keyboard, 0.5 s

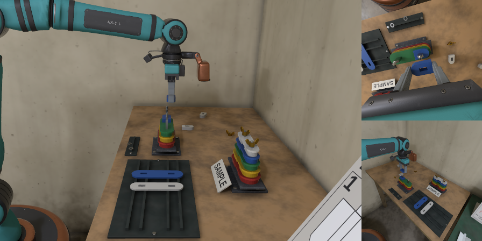R -25 289 1081, 0 100 1, -5 -1 100, 51. Camera 465, 1 33 94, 100 -3 0

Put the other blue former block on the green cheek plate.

> a7 f13 s58 x10
